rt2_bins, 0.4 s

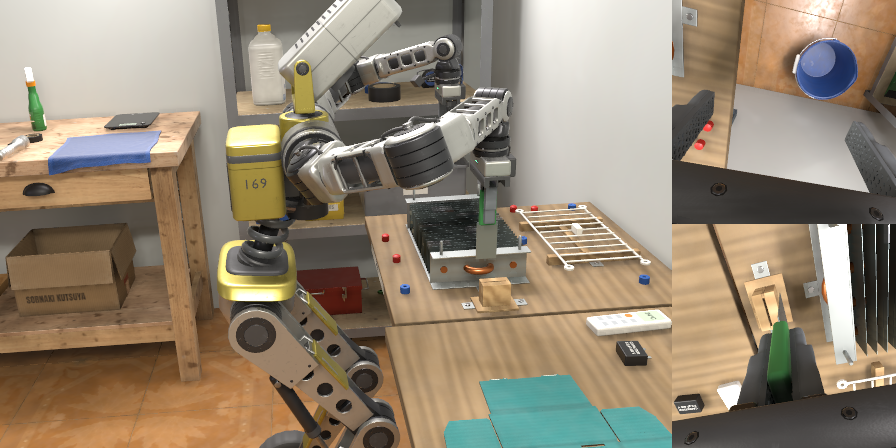R 363 -243 174, -1 1 -100, 4 100 1, 11. L 429 345 198, 0 0 -100, 5 100 0, 110. Base. Camera -20 -1480 654, 7 93 -36, 99 -10 -5

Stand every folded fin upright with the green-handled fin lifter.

0 135 112 107 128 128 128 255 128 128 128 128 128 128 0 128 128 128
